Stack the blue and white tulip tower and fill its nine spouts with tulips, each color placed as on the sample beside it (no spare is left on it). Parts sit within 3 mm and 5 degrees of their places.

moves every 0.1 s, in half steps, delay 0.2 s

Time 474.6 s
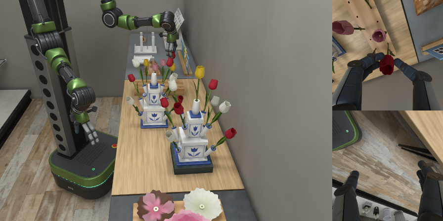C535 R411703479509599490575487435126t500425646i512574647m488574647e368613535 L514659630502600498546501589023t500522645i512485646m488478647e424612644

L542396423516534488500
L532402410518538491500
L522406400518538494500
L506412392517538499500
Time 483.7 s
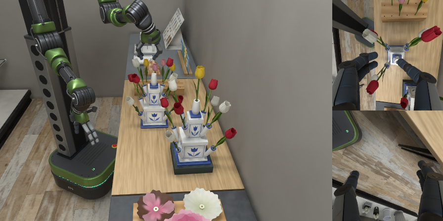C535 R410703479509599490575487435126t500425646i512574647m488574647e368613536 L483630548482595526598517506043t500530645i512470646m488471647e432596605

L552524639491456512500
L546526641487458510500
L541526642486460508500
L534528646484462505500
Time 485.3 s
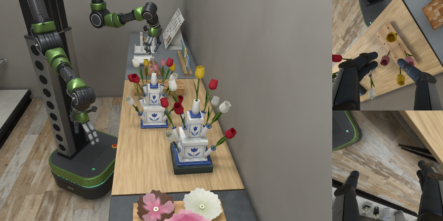C535 R410703479509599490575487435126t500425646i512574647m488574647e368613535 L479656624490599490561514578043t500530645i512470646m488471647e396615655

L477530515
hold
hold
hold
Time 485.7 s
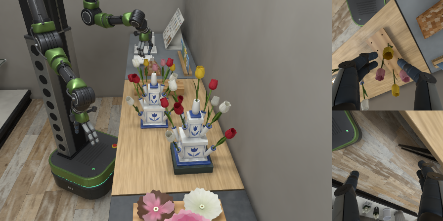C535 R410703479509599490575487435126t500425646i512574647m488574647e369613535 L472663628500600497559503581043t500530645i512470646m488471647e388614661

hold
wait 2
L497500500
hold
hold
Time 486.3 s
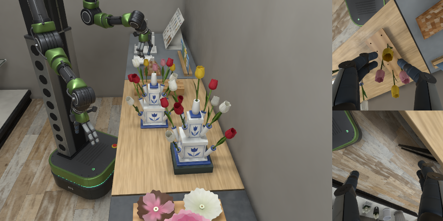C535 R411703479509599490575487435126t500425646i512574647m488574647e368613535 L472663628500600497559502581043t500530645i512470646m488471647e388614661

hold
L500514500
L502530499
L502546499
L501552502
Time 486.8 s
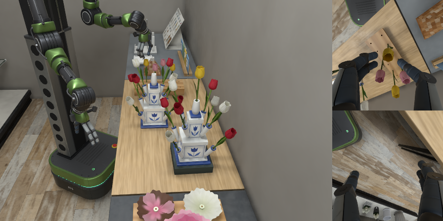C535 R411703479509599490575487435126t500425646i512574647m488574647e368613535 L472664628500600497559502581043t500530645i512470646m488471647e388614661

L501550502
L500544503
L498530501
hold
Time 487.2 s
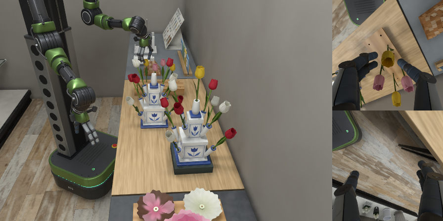C535 R411703479509599490575487435126t500425646i512574647m488574647e368613535 L472672628500600497559502581043t500530645i512470646m488471647e388614660

hold
hold
hold
Lt500496500i500505500m500505500
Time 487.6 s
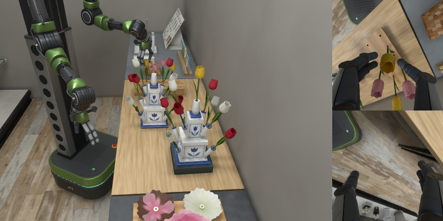C535 R411703479509599490575487435126t500425646i512574647m488574647e368613535 L472675628500600497559502581043t500530645i512471647m488471647e388614660

hold
Lt500496500i500505500m500505500
Lt500496500i500505500m500505500
Lt500496500i500505500m500505500
Lt500496500i500505500m500505500
Lt500496500i500505500m500505500
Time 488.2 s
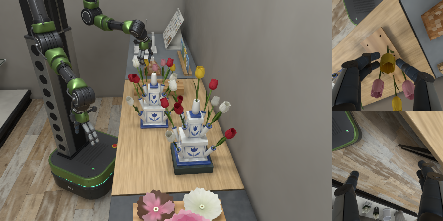C535 R411703479509599490575487435126t500425646i512574647m488574647e368613535 L472675628500600497559502581031t500525645i512477646m488477647e388614660

Lt500501500i500505500m500500499
Lt500499500i500501500m500502500
Lt500497499i500501499m500503499
L498490501t500495499
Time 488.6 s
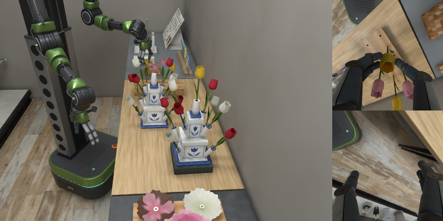C535 R411703479509599490575487435126t500425646i512574647m488574647e368613535 L472675628500600497559502581028t500525646i512481647m488479647e388614660

L498472501
L498452501
L498432501
L499418498498500501500
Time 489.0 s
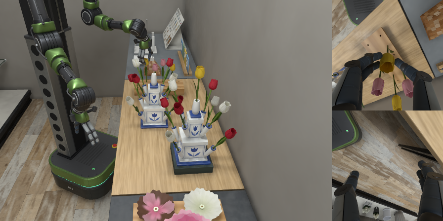C535 R411703479509599490575487435126t500425646i512574647m488574647e368613535 L472672628500600497559502581026t500523645i512480646m488479647e388614660

L501408492492502503500
L507402482485506509500
L515398471474514515500
L528394461468522517500
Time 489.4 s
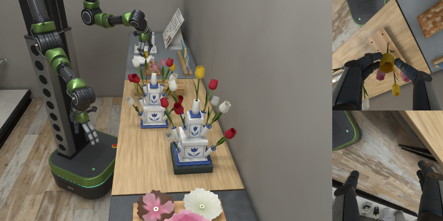C535 R410703479509599490575487435126t500425646i512574647m488574647e368613535 L472658626498600494560506580026t500523645i512480646m488479647e390615659

L540392454465530514500
L554394449470536510500
L566398442476540505500
L577404433487544500500
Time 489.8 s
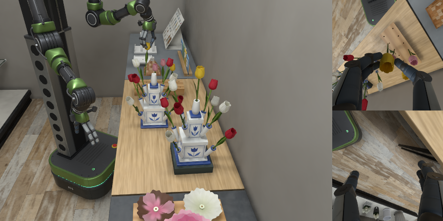C535 R411703479509599490575487435126t500425646i512574647m488574647e369613535 L478641619488597477569525568026t500523645i512480646m488479647e400615653

L583410424496544495500
L583418414504542492500
L576422402509538488500
L563426391513536487500
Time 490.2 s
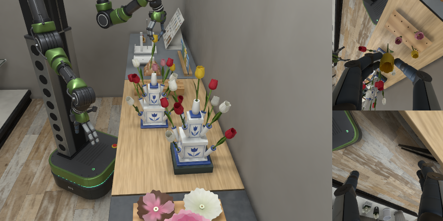C535 R411703479509599490575487435126t500425646i512574647m488574647e368613535 L491626607483596477583527548025t500522645i512480646m488479647e419613644

L544428380513534485500
L524432373513534485500
L503436369513534485500
L486442367511534484500
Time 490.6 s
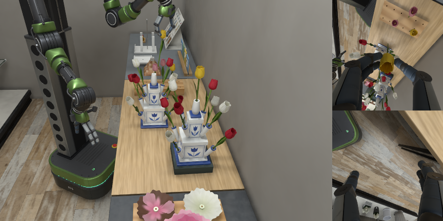C535 R411703479508599490575487435126t500425646i512574647m488574647e368613535 L500615589486598487593517532025t500522645i512480646m488479647e433607630

L473444367509532485500
L466448367506532485500
L460448369505534486500
L457452372504534489500
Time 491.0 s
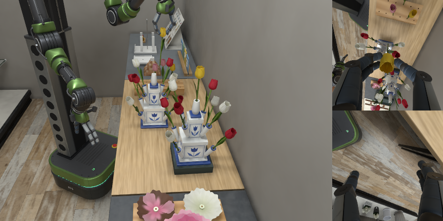C535 R410703479509599490575487435126t500425646i512574647m488574647e368613536 L497606567493600496599508515025t500522645i512480646m488479647e436601617

L456456377503534490500
L460470389501530492500
L466494413501524494500
L476510443499516496500
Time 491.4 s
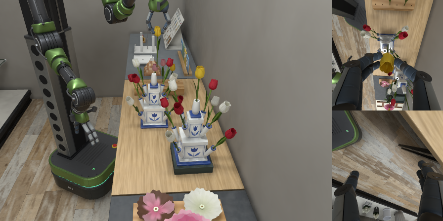C535 R410703479509599490575487435126t500425646i512574647m488574647e368613536 L491599546498600499600502496025t500522645i512480646m488479647e434595605

L486512473
L495506491
R500498503
hold
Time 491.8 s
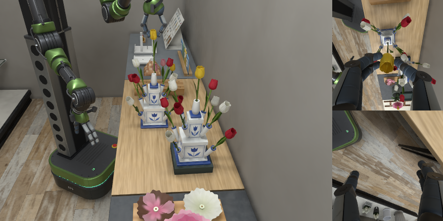C535 R410703479509599490575487435126t500425646i512574647m488574647e368613536 L488600539500600499599500489025t500522645i512480646m488479647e432594602

hold
hold
hold
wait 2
L498498507
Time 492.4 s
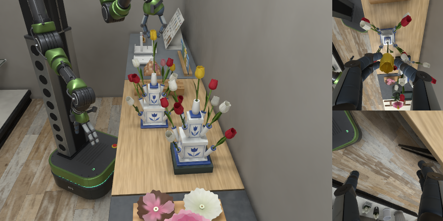C535 R411703479509599490575487435126t500425646i512574647m488574647e368613535 L488601538500600499599500489025t500522645i512480646m488479647e432593602

hold
L499498506
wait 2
L501502504502500503500
L502508503505500504500
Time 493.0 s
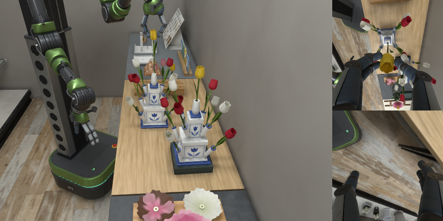C535 R411703479509599490575487435126t500425646i512574647m488574647e368613535 L488601539500600499599500489025t500522645i512481646m488479647e432594602

L502514503
L501520502
L500522503
L498524504
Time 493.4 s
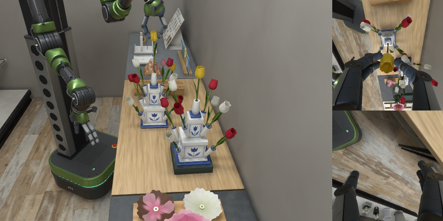C535 R411703479509599490575487435126t500425646i512574647m488574647e368613535 L489602539498600501599502489025t500522645i512481646m488479647e433593602

L498518504
hold
hold
hold
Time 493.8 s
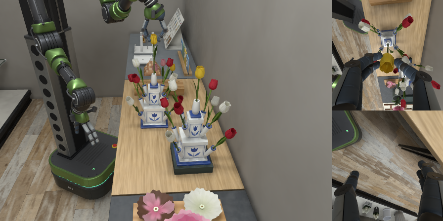C535 R411703479509599490575487435126t500425646i512574647m488574647e368613535 L489606539498600501599502489025t500522645i512481646m488479647e432594603

hold
L498516504
L498534504
L498552504
L498556504498500501500
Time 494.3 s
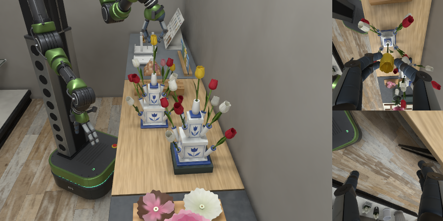C535 R411703479509599490575487435126t500425646i512574647m488574647e368613535 L489608539498600502599502489025t500522645i512481646m488479647e432595603

L498552504
L498542504
L498526504
L498512501
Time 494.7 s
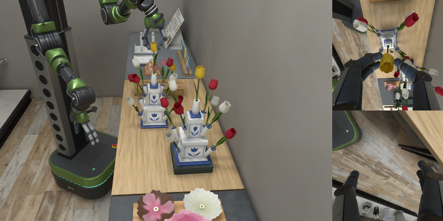C535 R411703479509599490575487435126t500425646i512574647m488574647e368613535 L488617539498600501599502489025t500522645i512481646m488479647e430598606

hold
hold
hold
hold
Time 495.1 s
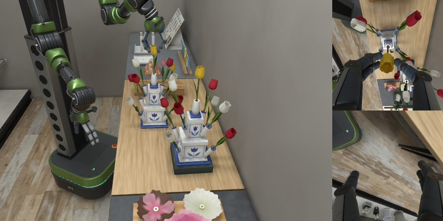C535 R411703479509599490575487435126t500425646i512574647m488574647e368613535 L488618539498600501599502489026t500523645i512480646m488479647e430598607

Lt500499500i500501500
Lt500499500i500500501m500501500
Lt500502500i500498500m500498500
Lt500503500i500497500m500497500
Lt500504500i500496500m500496500
Lt500508500i500491500m500492500
Lt500515500i500484500m500484500
Lt500521500i500477500m500478500
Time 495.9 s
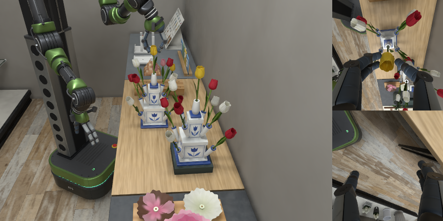C535 R411703479509599490575487435126t500425646i512574647m488574647e368613535 L488618539498600501599502489033t500526646i512477647m488476647e430598607

Lt500517500i500481500m500482500
hold
hold
hold
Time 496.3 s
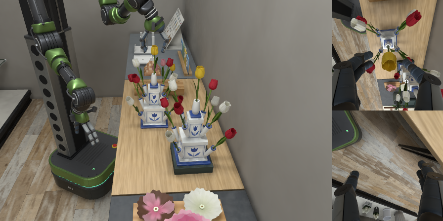C535 R411703479509599490575487435126t500425646i512574647m488574647e368613535 L488618539498600501599502489075t500547646i512455647m488455647e430598607

L498492504
L498478504
L498458504
L500440503
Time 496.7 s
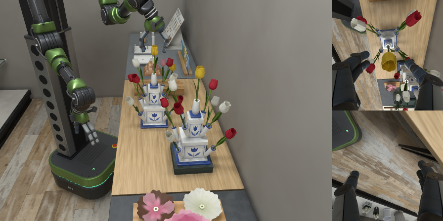C535 R411703479509599490575487435126t500425646i512574647m488574647e368613535 L488618539498600501599502489079t500549646i512452647m488453647e430598607

L493428498
L484422489501500502500
L464426472
L439438453
